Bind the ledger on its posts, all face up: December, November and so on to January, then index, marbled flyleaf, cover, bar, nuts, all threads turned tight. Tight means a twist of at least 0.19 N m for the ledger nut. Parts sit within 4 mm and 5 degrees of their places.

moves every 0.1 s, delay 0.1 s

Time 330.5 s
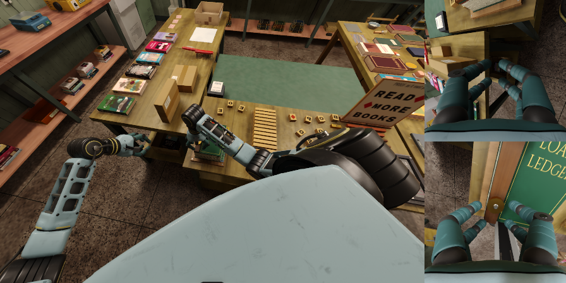C560 R481657337500600499600500509043t518471631i519530631m481526631r481474631e542614292 L423639328533579551486558419011t519513631i519486631m481486631r481514631e404603223 E470560

R501495499m500502500
R501489499
R501479500r500499500
R502471501500498500500
R504472510500488500500
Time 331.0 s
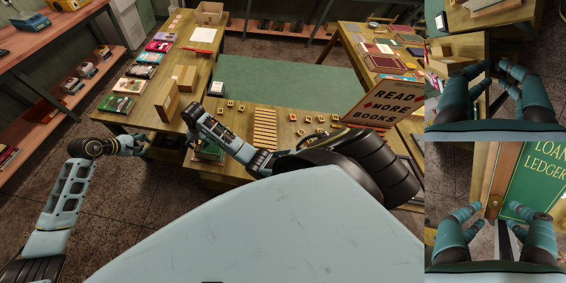C560 R481653337500600500600500509043t518471631i519529631m481528631r481472631e541614292 L423639328533579551486558419011t519513631i519486631m481486631r481514631e404603223 E470560

R508480522500475500500
R512489534500463500500
R515495541500456500500e514481538
R516498544500452501500
R517499544501452501500
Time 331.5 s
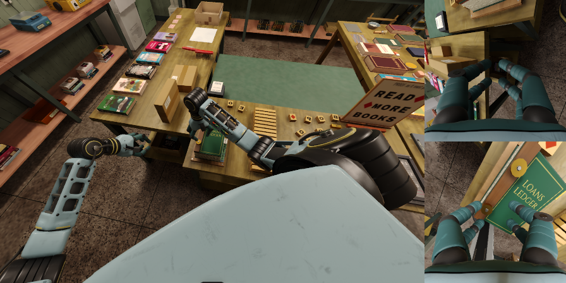C560 R485647348500600500587500549043t518471631i519529631m481528631r481471631e543610302 L423639328533579551486558419011t519513631i519486631m481486631r481514631e404602223 E470560

R515501541501455501500
R513505536501459501500
R510513526501470500500
R506520515501483500500
R503523505
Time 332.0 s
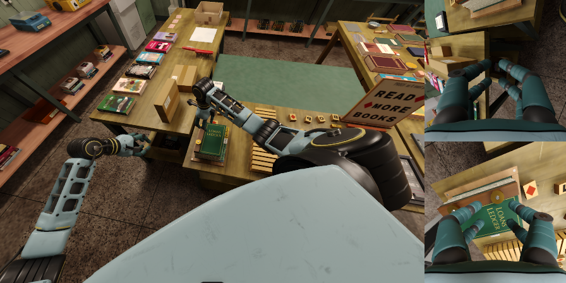C560 R490650364500600500546500589043t518471631i519529631m481528631r481471631e547602313 L423639328533579551486558419011t519513631i519486631m481486631r481514631e403603223 E470560

R501521500
R500515499
R500509498
R500505499
hold
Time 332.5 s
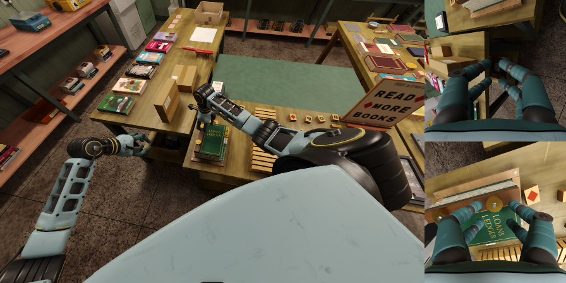C560 R490657365500600500543500590043t518471631i519529631m481528631r481471631e547602313 L423639328533579551486558419011t519513631i519486631m481486631r481514631e403603223 E470560

hold
hold
Rt500503500i500497500m500498500r500503500
Rt500512500i500488500m500488500r500512500
R500499498t500512500i500488500r500512500
Rt500512500i500487500m500488500r500512500
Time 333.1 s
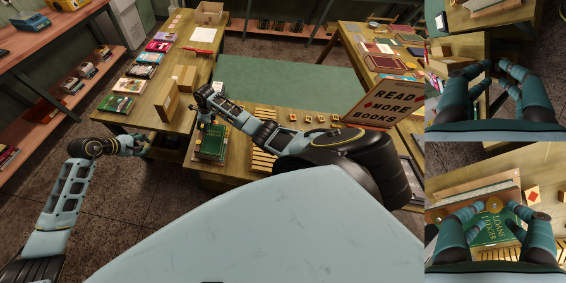C560 R490657365500600501543500590030t518477631i519524631m481523631r481477631e547602312 L423639328533579551486558419011t519513631i519486631m481486631r481514631e403602223 E470560

R499499498500502500500t500505498i500492497m500493497r500508497
R499499498500507500500t500515493i500477489m500479490r500521490
R499499498500512500500t500525486i500462476m500467478r500533478
R499499497500517500500t500529483i500458471m500466475r500533475
R499498496500520500500t501531483i500456470m500471479r500529479
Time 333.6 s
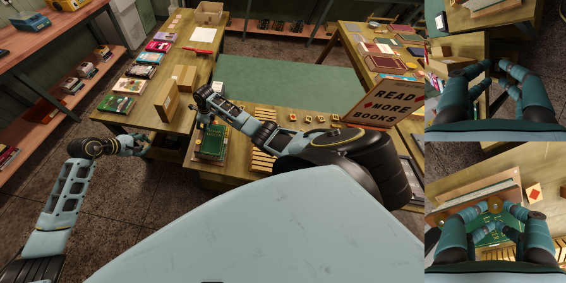C560 R489657364500600500550500587020t518482630i519518631m481505625r481495625e546603312 L423639328533579551486557419011t519513631i519486631m481486631r481514631e403602223 E470560

R498498496500522501500
R498498496500523501500
R498498497500520501500
R499498497500515500500
R501499499500496500500
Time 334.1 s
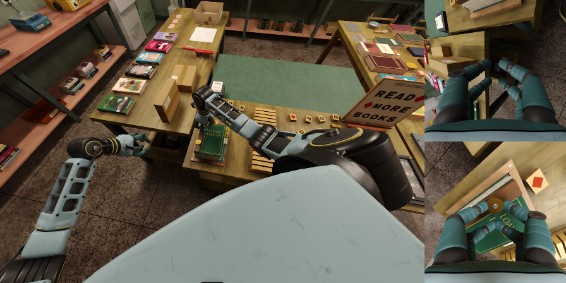C560 R489657363500600500573500569020t518482630i519519631m481505626r481495626e544604310 L423639328533579551486557419011t519513631i519486631m481486631r481514631e403602223 E470560

hold
hold
hold
hold
R499500500500500500500
hold
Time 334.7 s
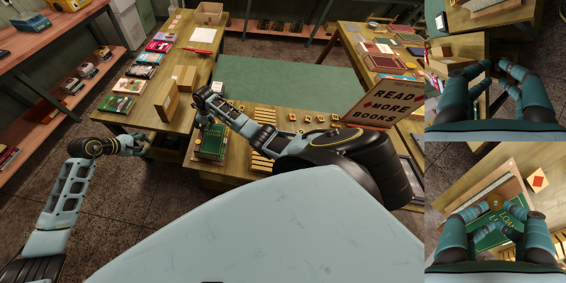C560 R489657363500600500569500572017t519484630i519518631m481505626r481495626e544604311 L423639328533579551486558419011t519513631i519486631m481486631r481514631e403603224 E470560

hold
Rt500528485i500457469r500528478
Rt500520491i500467481m500479486r500521486
Rt500506498i500489496m500493497r500507497
Rt500499500i500501500m500502500r500498500
R499500500t500497500i500503500m500504500r500496500
Rt500495500i500505500m500508500r500492500
Rt500488501i500510500m500517503r500482503
Rt500487501i500511500m500518504r500482504
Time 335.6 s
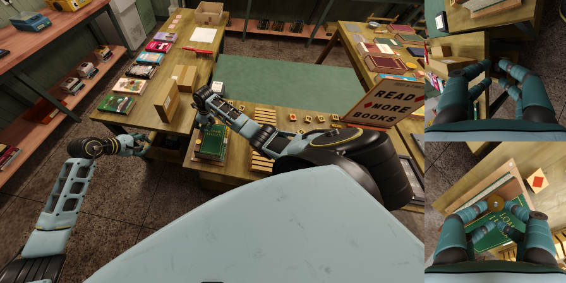C560 R489657363500600500570500572025t519480630i519522631m481509626r481491627e545604310 L423639328533579551486558419011t519513631i519486631m481486631r481514631e403602223 E470560

Rt500494501i500511500m500515504r500485504
Ri500506500r500491502
Ri500499500
hold
Ri500496500
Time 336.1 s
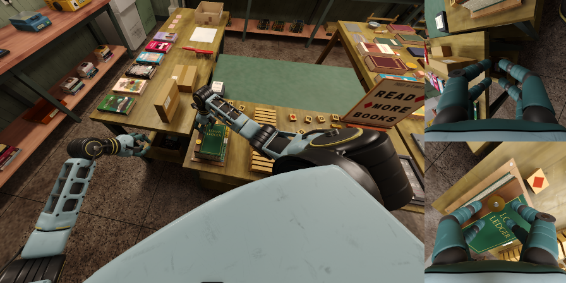C560 R489658363500600500569500572045t519471631i519532631m481528631r481472631e545604310 L423639328533579551486558419011t519513631i519486631m481486631r481514631e403603223 E470560

Rm500501500
hold
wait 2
Rt500501500i500499500m500499500r500501500
R499499500t500512500i500488500m500488500r500512500
R497498503
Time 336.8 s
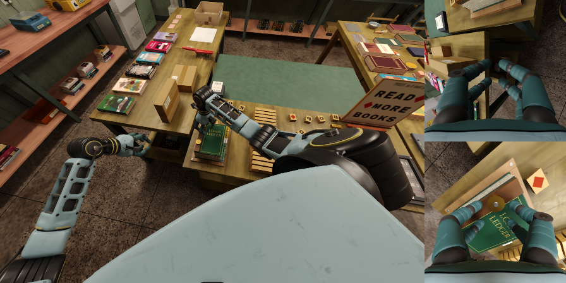C560 R489658363500600500569500572041t519471631i519529631m481529631r481472631e545604310 L423639328533579551486558419011t519513631i519486631m481486631r481514631e403602223 E470560

R497498503501499501500t500512500i500488500m500488500r500512500
R498499502t500506498i500489497m500490497r500510497
R499499501501501500500t500517492i500472487m500475488r500524488
R499499500500504500500t500526485i500461475m500466477r500533478
R499499499500509500500t500520490i500470484m500480488r500520488
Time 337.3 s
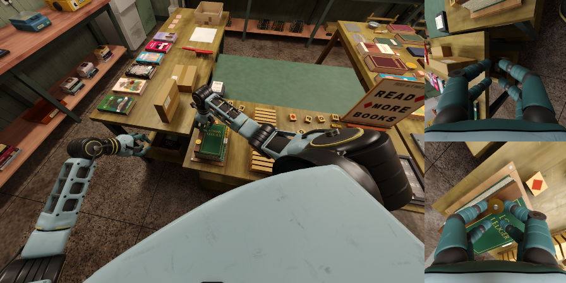C560 R488657364500600500569500573022t519481631i519520631m481510628r481490628e544604310 L423639328533579551486558419011t519513631i519486631m481486631r481514631e403602223 E470560

R499498498500513500500t500518491i500471485m500487492r500513492
R502499498500498500500t500513495i500476489m500491495r500509495
Rt500514494i500474487m500489493r500511494
hold
R502499498
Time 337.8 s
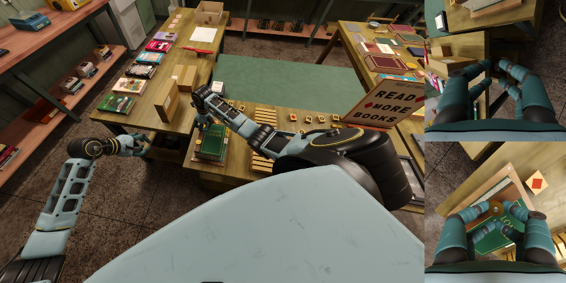C560 R488657364500600500572500570018t519484629i519518630m481505626r481494626e544604310 L423639327533579551486557419011t519513631i519486631m481486631r481514631e404602222 E470560

Rm500488494
hold
Rt499510496i500481492m500492496r500508496
R502499497t500503499i500494498m500498499r500502499
R503499496t500499500i500501500m500501500r500499500
R503498495t500497500i500503500m500503500r500497500
R504498495t500495500i500505500m500507501r500493501
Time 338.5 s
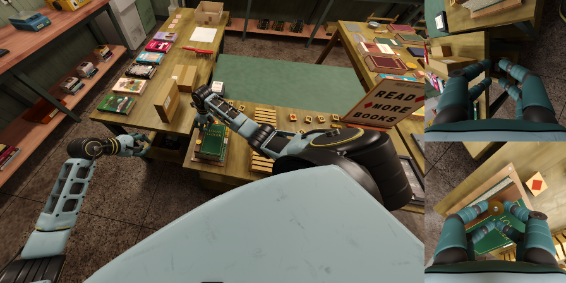C560 R488657364500600500570500571022t520482630i519520631m481507626r481493626e544604310 L423639327533579551486557419011t519513631i519486631m481486631r481514631e404602223 E470560

Rt499488501i500510500m500516503r500484503
Rt499488501i500510500m500517504r500483504
Rt499494501i500505500m500514503r500486503
Rm500509502r500491502
Ri500499500
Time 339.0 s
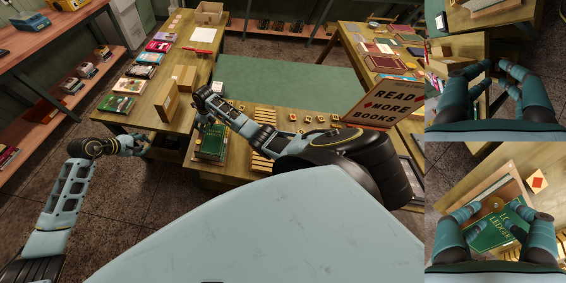C560 R489657363500600500570500571044t519470631i519530631m481524630r481476630e544604310 L423639328533579551486558419011t519513631i519486631m481486631r481514631e403602223 E470560

Rm500503501r500497501
Rr500498501
Rm500500501r500500501
Rt500511500i500489500m500488500r500511500
Rr500512500
Rt500511500i500488500m500488500r500512500
Rt500504500i500499500m500494500r500505500
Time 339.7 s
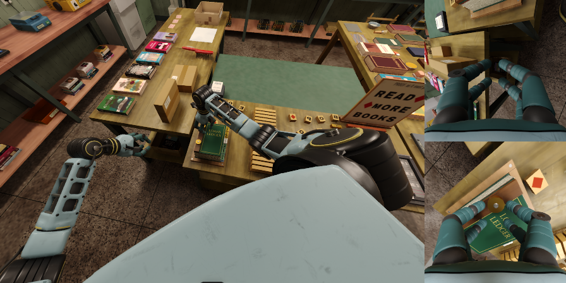C560 R489657363500600500570500571028t519479631i519523631m481520631r481479631e544604310 L423639328533579551486558419011t519513631i519486631m481486631r481514631e403603223 E470560

Rt500501500i500498500m500499500r500501500
Rt500513495i500479492m500482492r500518492
Rt500524488i500462479m500467479r500533479
Rt500530483i500455469m500461470r500539471
Ri500456470m500470476r500530477
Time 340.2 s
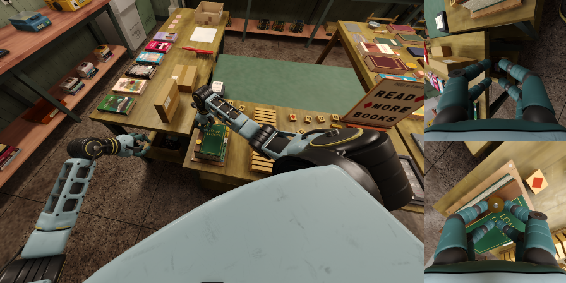C560 R489657363500600500570500571021t518483630i519520631m481505627r481494627e544604310 L423639328533579551486558419011t519513631i519486631m481486631r481514631e403602223 E470560

Rt500529484i500455470r500530477
R499499500501501500500m500470476
R499499500500500500500
R498499501
hold
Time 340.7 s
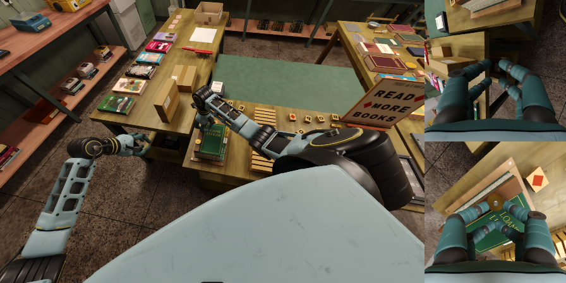C560 R489657363500600500571500571017t518484629i519518630m481504626r481495626e544604310 L423639328533579551486558419011t519513631i519486631m481486631r481514631e403603224 E470560

R498499501
hold
hold
R500500500500500500500
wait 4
Rt501515494i500476489m500483490r500517490
Rt500499500i500501500m500501500r500499500
Rt500498500i500502500m500504500r500497500
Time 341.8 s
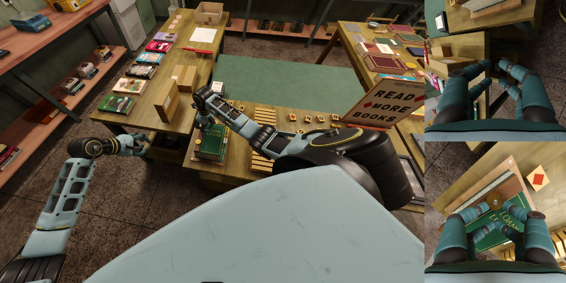C560 R490658363501600499571500571016t518484629i519517630m481505627r481495627e544604310 L423639328533579551486558419011t519513631i519486631m481486631r481514631e403603224 E470560

Rt500496500i500504500m500506500r500494500
Rt500489501i500510500m500516502r500484502
Rt501487501i500511500m500518503r500482503
Rt501490501i500511500m500516503r500484503
R501499498t501497500i500504500m500511502r500490502
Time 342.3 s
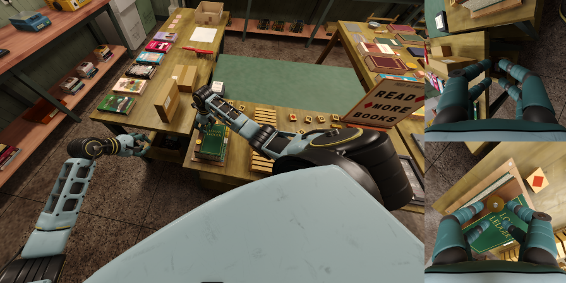C560 R489658363501600499571500571040t518472630i519528631m481521629r481479629e544604310 L423639328533579551486557419011t519513631i519486631m481486631r481514631e404602223 E470560

Rt500501500
Ri500498500r500497501
R499499499500502500500
R498498500501505501500
R496498500501511501500
R495498500501520501500
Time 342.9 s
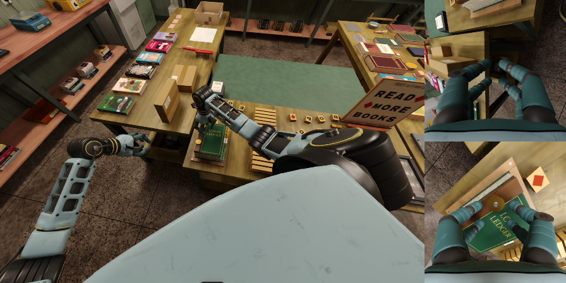C560 R489657363501600500572500569042t518471631i519529631m481528631r481471631e544604310 L423639328533579551486557419011t519513631i519486631m481486631r481514631e403602223 E470560

R495499499501527501500
R494499498501533501500
R494499498500531501500
R495499498500525500500
R497499498500516500500
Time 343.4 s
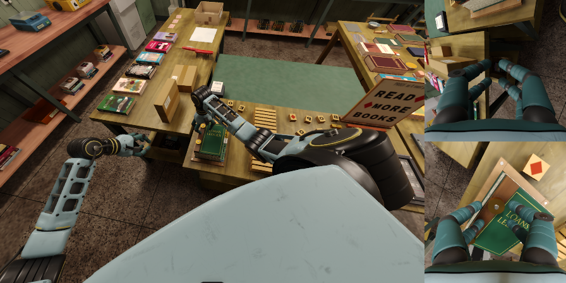C560 R487657363499600501592501539042t518471631i519529631m481529631r481471631e541606307 L423639328533579551486557419011t519513631i519486631m481486631r481514631e403602223 E470560

hold
hold
R501499499500501500500
hold
hold
R503500499t500505500i500495500m500495500r500506500
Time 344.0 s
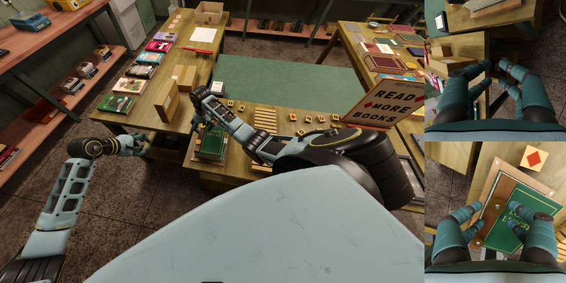C560 R486657363499600501597501525042t518471631i519529631m481529631r481471631e539606306 L423639328533579551486558419011t519513631i519486631m481486631r481514631e403603223 E470560

R504501498t500511500i500489500m500489500r500512500
Rt500511500i500489500
R503500498t500510500i500489500m500489500r500510500
R501499499500501500500t500504499i500492498m500492498r500508498
R501499499500502500500t500512495i500479491m500481492r500520491
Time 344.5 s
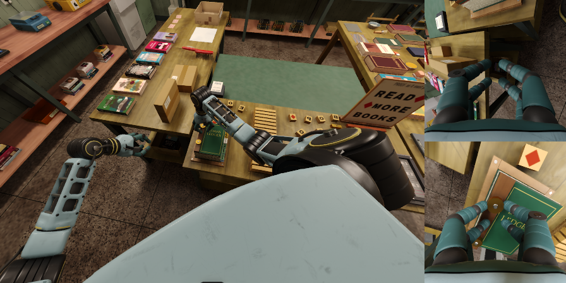C560 R487657362499600501597501525022t518481631i519520631m481517631r481483631e540607306 L423639328533579551486558419011t519513631i519486631m481486631r481514631e403603223 E470560

R500500499500505500500t500521489i500467481m500472483r500529482
R500500498500507500500t500523488i500466480m500474484r500527483
R499499498500510500500t500525488i500464479m500478486r500522486
R499499498500513500500m500479487r500521487
R498499498500515500500
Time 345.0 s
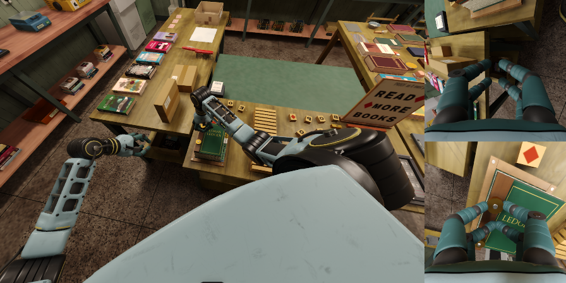C560 R486657362499600500599501516019t518482630i519518630m481506626r481496625e539607305 L423639328533579551486557419011t519513631i519486631m481486631r481514631e404602223 E470560

R498499498500515500500t501524489
R499499498500512500500
R501499499500498500500
hold
hold
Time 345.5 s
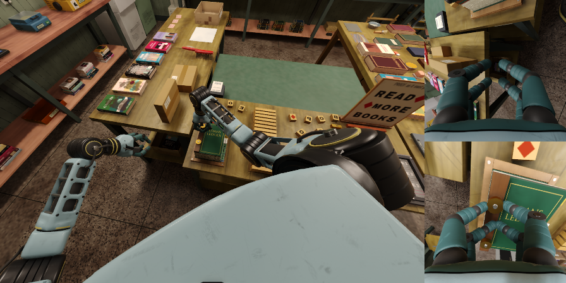C560 R486657362500600500600500506020t517482630i519518631m481506626r481496626e537607304 L423639328533579551486557419011t519513631i519486631m481486631r481514631e403602223 E470560

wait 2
Rt501519492i500472486m500483490r500516490
Rt500507498i500490497m500494497r500506497
Rt500499500i500501500m500501500r500499500
Rt500497500i500503500m500503500r500497500
Rt500495500i500504500m500505500r500495500
Rt501482500i500517499m500521503r500477503
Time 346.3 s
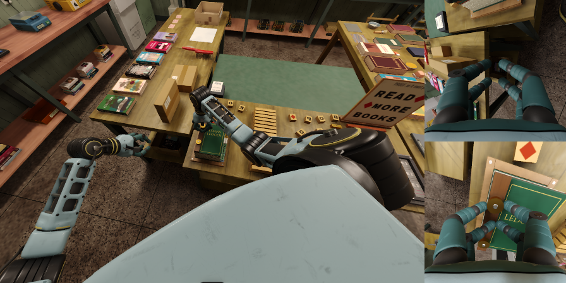C560 R486657362500600500600500508025t518480630i519521631m481508626r481493626e537607305 L423639328533579551486558419011t519513631i519486631m481486631r481514631e404602223 E470560

Rt501471501i500529500m500535505r500464505
Rt501476501i500524500m500534504r500465504
Rt500487500m500524502r500476502
Rr500487500
Rm500506500
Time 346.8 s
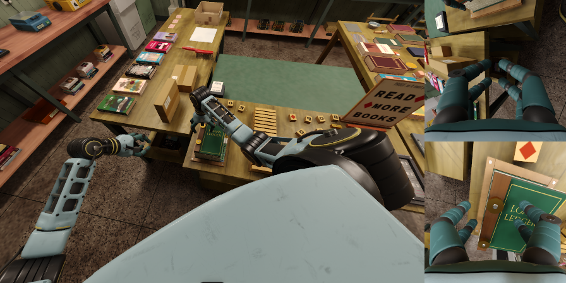C560 R486657362500600500600500508079t518452631i519547631m481544631r481456631e537607305 L423639328533579551486558419011t519513631i519486631m481486631r481514631e404603223 E470560

hold
R501498499
R501493499
R501485499r500499500
R500473498
R500464496
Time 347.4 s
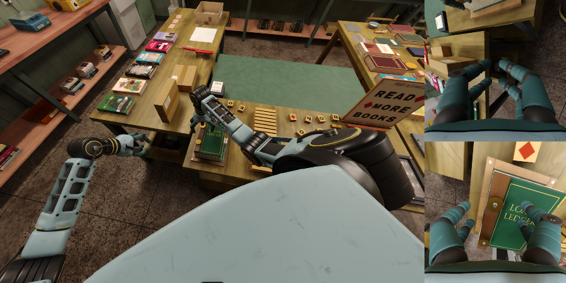C560 R486656362500600500600500508081t518451631i519548631m481548631r481452631e538607305 L423639328533579551486558419011t519513631i519486631m481486631r481514631e404602223 E470560

R498459486
R495459473
R492463457e504506492
R489468446e520499505
R488473441e531490519
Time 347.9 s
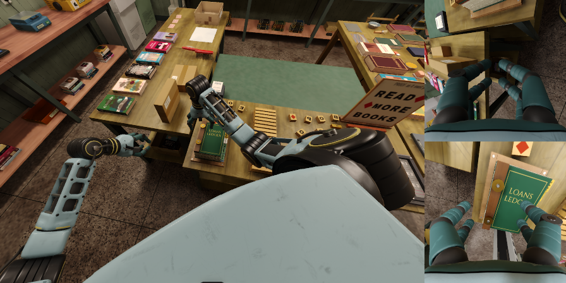C560 R484640355499600501600501508081t518451631i519549631m481548631r481452631e538608304 L423639328533579551486557419011t519513631i519486631m481486631r481514631e404602223 E470560

R489477441e531483527
R493483451e521483524
R496488463e512487517
R498493478e505492510
hold
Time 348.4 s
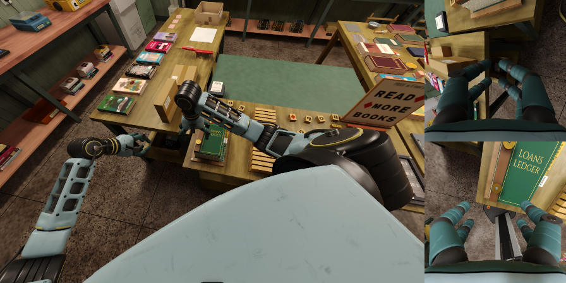C560 R480631334500600502600500508081t518451631i519549631m481548631r481452631e548603311 L423639328533579551486557419011t519513631i519486631m481486631r481514631e403602223 E470560

hold
R500499499499500500500
hold
hold
R501500499
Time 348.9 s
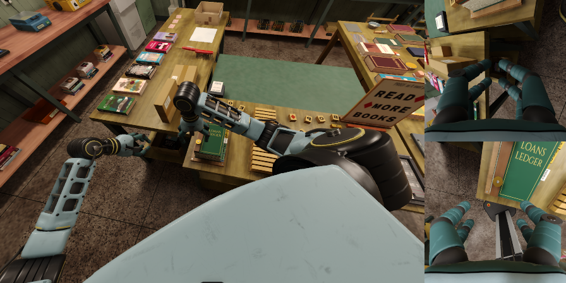C560 R480630332500600500600500508081t518451631i519549631m481548631r481452631e549602312 L423639328533579551486558419011t519513631i519486631m481486631r481514631e403602223 E470560

hold
hold
hold
hold
hold
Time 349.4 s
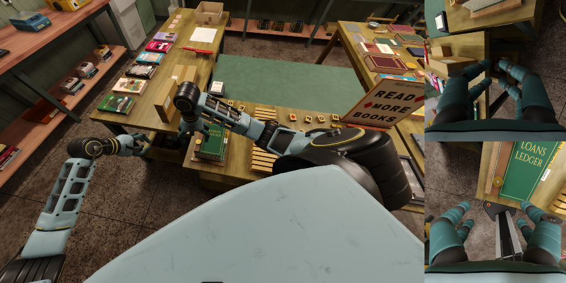C560 R480630332500600500600500508081t518451631i519549631m481548631r481452631e549602312 L423639328533579551486558419011t519513631i519486631m481486631r481514631e403602223 E470560

hold
hold
hold
hold
hold
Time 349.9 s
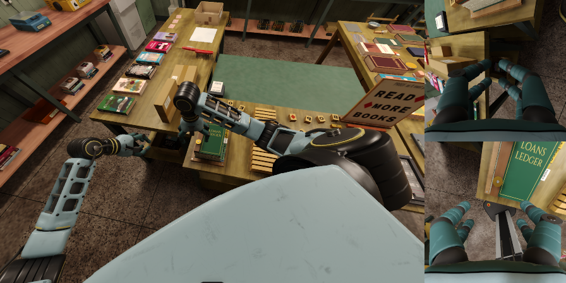C560 R480630332500600500600500508081t518451631i519549631m481548631r481452631e549602312 L423639328533579551486558419011t519513631i519486631m481486631r481514631e403602223 E470560

done
